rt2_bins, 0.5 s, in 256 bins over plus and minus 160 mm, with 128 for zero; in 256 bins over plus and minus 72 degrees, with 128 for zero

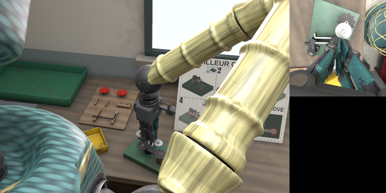R 563 -147 135, 0 0 -100, -91 41 0, 4. Camera -182 -251 897, 77 12 -62, 15 -99 -1

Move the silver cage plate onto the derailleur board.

0 203 193 144 128 128 140 255
